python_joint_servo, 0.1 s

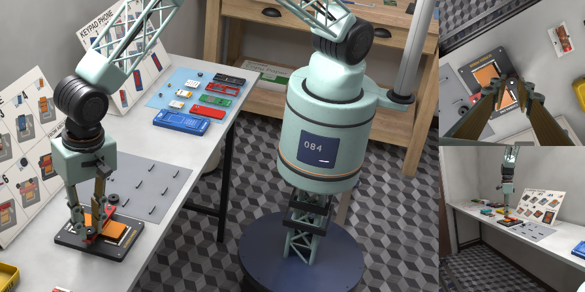R joints 28 51 81 0 48 97, 836 -424 71, 0 0 -100, 82 -57 0, 27. Torso joints 150. Camera 1781 153 1051, -79 -23 -56, -32 94 7
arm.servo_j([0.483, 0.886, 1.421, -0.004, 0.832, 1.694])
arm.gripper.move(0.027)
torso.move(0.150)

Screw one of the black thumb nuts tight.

arm.servo_j([0.485, 0.888, 1.420, 0.007, 0.834, 1.929])
arm.gripper.move(0.020)
